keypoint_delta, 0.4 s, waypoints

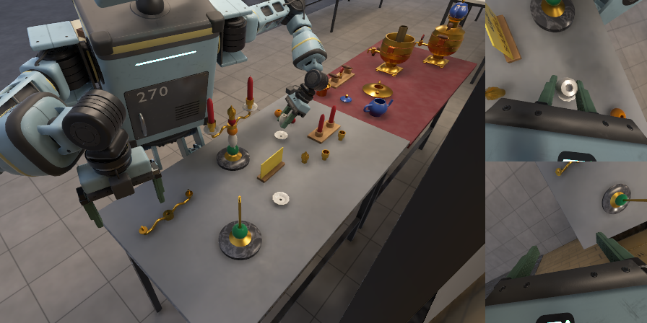R -221 468 373, -1 100 0, 86 1 50, 110. L 159 713 1006, -55 82 -13, -24 -1 97, 35. Base. Camera 1565, 0 68 73, 100 0 0

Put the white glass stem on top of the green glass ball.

R500500500 L559471426503500490499499508 B500500500
